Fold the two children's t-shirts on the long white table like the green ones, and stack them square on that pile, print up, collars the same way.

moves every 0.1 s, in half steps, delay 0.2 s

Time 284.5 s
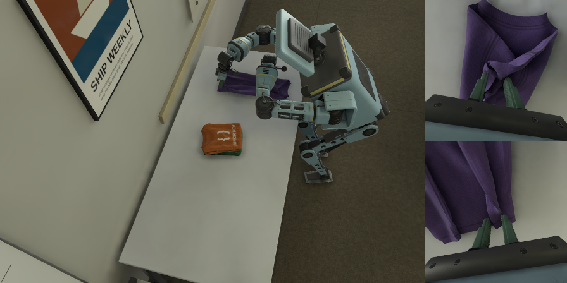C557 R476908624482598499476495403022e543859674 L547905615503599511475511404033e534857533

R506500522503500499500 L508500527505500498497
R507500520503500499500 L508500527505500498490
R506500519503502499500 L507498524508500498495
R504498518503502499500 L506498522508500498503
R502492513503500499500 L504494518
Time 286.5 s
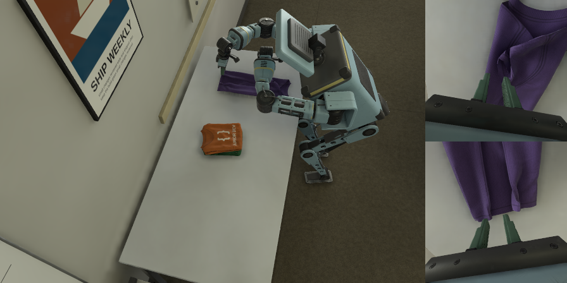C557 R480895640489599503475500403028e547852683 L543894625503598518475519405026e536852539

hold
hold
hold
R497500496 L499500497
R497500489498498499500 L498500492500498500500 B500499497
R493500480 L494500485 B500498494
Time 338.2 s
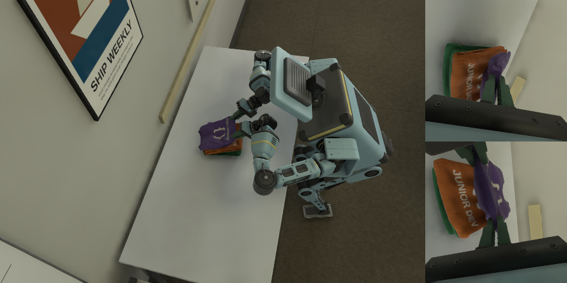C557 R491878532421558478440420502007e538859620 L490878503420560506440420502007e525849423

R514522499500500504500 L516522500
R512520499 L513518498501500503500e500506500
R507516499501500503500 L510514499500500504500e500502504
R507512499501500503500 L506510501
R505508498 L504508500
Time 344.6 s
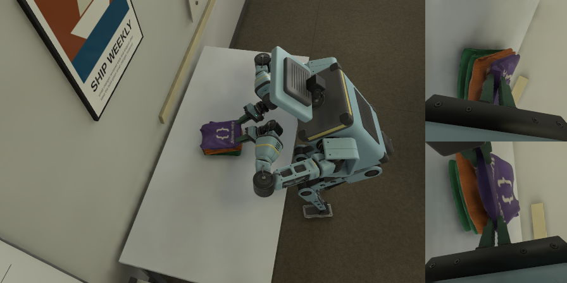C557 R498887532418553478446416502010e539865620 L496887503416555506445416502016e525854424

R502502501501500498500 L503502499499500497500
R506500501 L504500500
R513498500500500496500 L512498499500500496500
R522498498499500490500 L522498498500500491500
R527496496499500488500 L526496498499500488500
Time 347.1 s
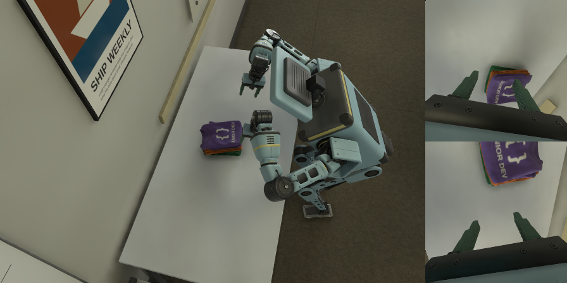C557 R514856555473596497404474503070e547829627 L510856479474596505404474504070e538829405

hold
hold
hold
hold
hold
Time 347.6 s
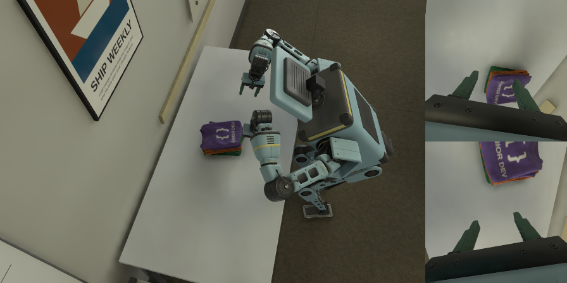C557 R514856556473596497404474503070e547829627 L510856478474596504404474503070e538829405

hold
hold
hold
hold
hold
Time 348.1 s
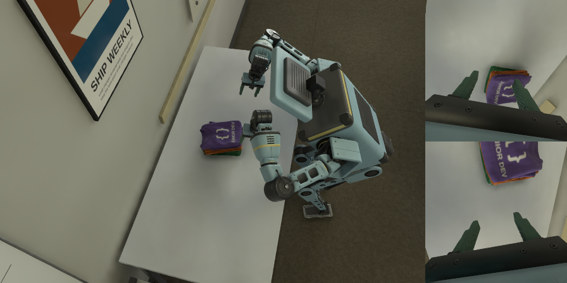C557 R514856556473596497404474503070e547829627 L510856478474596504404474503070e538829405

done
